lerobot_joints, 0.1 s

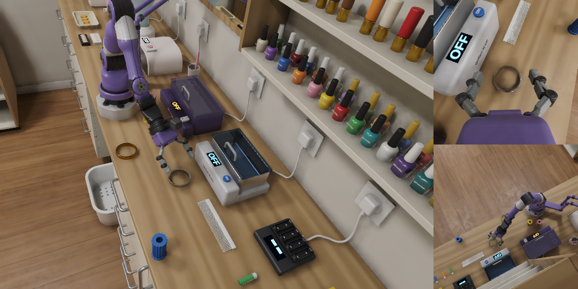R joints 41 25 127 -15 -20 162, 349 -222 62, 70 -30 -65, -38 -92 1, 82. Camera 568 -830 742, -15 73 -67, 94 32 13
{"j1.pos": 41.2, "j2.pos": 25.5, "j3.pos": 127.0, "j4.pos": -14.8, "j5.pos": -20.0, "j6.pos": 161.9, "grip.pos": 100}

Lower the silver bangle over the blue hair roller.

{"j1.pos": 41.4, "j2.pos": 26.5, "j3.pos": 126.7, "j4.pos": -15.3, "j5.pos": -21.0, "j6.pos": 161.7, "grip.pos": 100}
